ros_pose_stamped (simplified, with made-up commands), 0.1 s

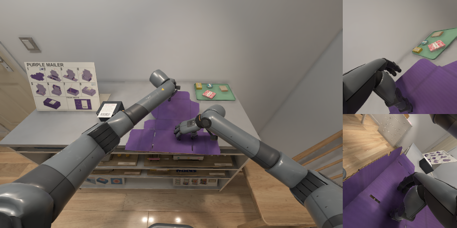R 533 -50 870, 15 0 -99, 0 100 0, 55, tips 17 11 124, 27 81 124, 6 83 124, -16 83 121. L 793 42 967, 18 -6 -98, -96 18 -19, 86, tips 17 5 124, 28 -98 125, 6 -98 125, -17 -98 121. Base. Camera 129 4 1450, 70 4 -71, 5 -100 0
right_pose: {position: {x: 0.5331, y: -0.0501, z: 0.8705}, orientation: {x: 0.001, y: 0.997, z: 0.001, w: 0.077}}
right_gripper: {position: 0.0548}
right_thumb: {thumb_x: 0.0170, thumb_y: 0.0106, thumb_z: 0.1238}
right_index: {index_x: 0.0266, index_y: 0.0808, index_z: 0.1244}
right_middle: {middle_x: 0.0056, middle_y: 0.0830, middle_z: 0.1244}
right_ring: {ring_x: -0.0158, ring_y: 0.0830, ring_z: 0.1211}
left_pose: {position: {x: 0.7932, y: 0.0415, z: 0.9666}, orientation: {x: -0.634, y: 0.767, z: -0.084, w: 0.050}}
left_gripper: {position: 0.0862}
left_thumb: {thumb_x: 0.0165, thumb_y: 0.0045, thumb_z: 0.1238}
left_index: {index_x: 0.0283, index_y: -0.0980, index_z: 0.1245}
left_middle: {middle_x: 0.0056, middle_y: -0.0982, middle_z: 0.1247}
left_ring: {ring_x: -0.0172, ring_y: -0.0980, ring_z: 0.1211}
base: {forward: 0.0000, left: 0.0000, turn_left: 0.000}

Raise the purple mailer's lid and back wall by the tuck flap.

right_pose: {position: {x: 0.5314, y: -0.0537, z: 0.8583}, orientation: {x: 0.000, y: 0.997, z: -0.017, w: 0.074}}
right_gripper: {position: 0.0547}
right_thumb: {thumb_x: 0.0171, thumb_y: 0.0106, thumb_z: 0.1238}
right_index: {index_x: 0.0267, index_y: 0.0808, index_z: 0.1254}
right_middle: {middle_x: 0.0056, middle_y: 0.0831, middle_z: 0.1244}
right_ring: {ring_x: -0.0161, ring_y: 0.0828, ring_z: 0.1211}
left_pose: {position: {x: 0.7952, y: 0.0402, z: 0.9648}, orientation: {x: -0.634, y: 0.767, z: -0.083, w: 0.050}}
left_gripper: {position: 0.0863}
left_thumb: {thumb_x: 0.0165, thumb_y: 0.0052, thumb_z: 0.1231}
left_index: {index_x: 0.0279, index_y: -0.0982, index_z: 0.1245}
left_middle: {middle_x: 0.0056, middle_y: -0.0984, middle_z: 0.1247}
left_ring: {ring_x: -0.0171, ring_y: -0.0987, ring_z: 0.1210}
